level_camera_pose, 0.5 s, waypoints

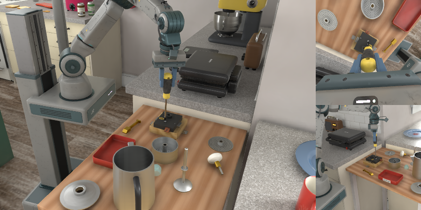R 46 433 933, -2 100 3, -98 -1 -19, 31. Base. Camera 1493, 1 49 87, 100 -3 0
R511608483498600503402499481031 B500500500

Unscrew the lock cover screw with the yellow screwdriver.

R512607483501600503430499571022
